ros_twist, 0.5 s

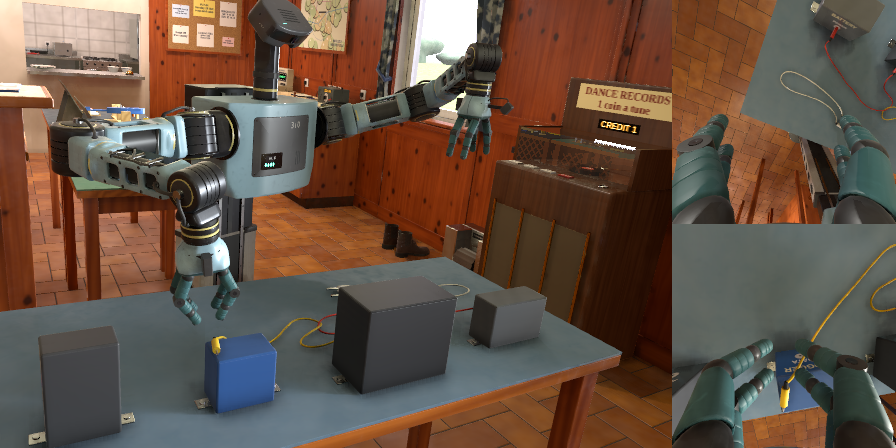R 389 -463 133, -4 13 -99, 50 86 10, 22, tips 19 -19 131, 19 19 131, -19 20 131, -19 -20 131. L 487 277 359, 0 0 -100, 0 -100 0, 112, tips 19 66 131, 19 -66 131, -19 -66 131, -19 66 131. Base. Camera 1073 -1051 571, -56 77 -29, 79 61 9

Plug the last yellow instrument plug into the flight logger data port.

right_twist: {linear: {x: 0.061, y: -0.026, z: -0.031}, angular: {x: -0.04, y: 0.07, z: -0.12}}
right_gripper: {position: 0.022}
right_thumb: {thumb_x: 0.000, thumb_y: 0.000, thumb_z: 0.000}
right_index: {index_x: 0.000, index_y: 0.000, index_z: 0.000}
right_middle: {middle_x: 0.000, middle_y: -0.002, middle_z: 0.001}
right_ring: {ring_x: 0.000, ring_y: 0.002, ring_z: 0.001}
left_twist: {linear: {x: 0.000, y: 0.000, z: 0.000}, angular: {x: 0.00, y: 0.00, z: 0.00}}
left_gripper: {position: 0.112}
left_thumb: {thumb_x: 0.000, thumb_y: 0.000, thumb_z: 0.000}
left_index: {index_x: 0.000, index_y: 0.000, index_z: 0.000}
left_middle: {middle_x: 0.000, middle_y: 0.000, middle_z: 0.000}
left_ring: {ring_x: 0.000, ring_y: 0.000, ring_z: 0.000}
cmd_vel: {linear: {x: 0.000, y: 0.000}, angular: {z: 0.000}}
